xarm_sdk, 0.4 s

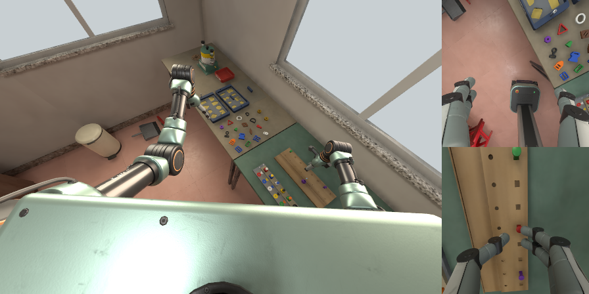R 433 -484 62, 3 -3 -100, 57 -82 4, 18, tips 0 -18 145, 12 17 147, -12 16 146. L 599 164 261, 0 0 -100, 0 -100 0, 126, tips 0 75 145, 12 -74 147, -12 -74 147. Base. Camera 119 1 852, 47 2 -88, 5 -100 0
right.set_servo_cartesian([432.9, -484.3, 61.6, 177.5, -0.4, 35.1])
right.set_gripper_position(120)
right.move_thumb(0.0, -18.3, 145.2)
right.move_index(11.5, 16.8, 147.0)
right.move_middle(-11.5, 16.4, 146.2)
left.set_servo_cartesian([599.1, 164.1, 261.1, -179.9, 0.1, 0.0])
left.set_gripper_position(850)
left.move_thumb(0.0, 75.1, 145.4)
left.move_index(11.5, -74.1, 146.5)
left.move_middle(-11.5, -74.1, 146.5)
base.move(0.0, 0.0, 0.0)

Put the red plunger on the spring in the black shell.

right.set_servo_cartesian([438.7, -489.0, 54.2, 177.1, -0.2, 35.1])
right.set_gripper_position(121)
right.move_thumb(0.0, -18.6, 145.3)
right.move_index(11.5, 17.6, 146.9)
right.move_middle(-11.5, 16.5, 146.2)
left.set_servo_cartesian([598.6, 164.4, 261.4, -180.0, 0.1, 0.0])
base.move(-0.1, -0.3, 0.0)
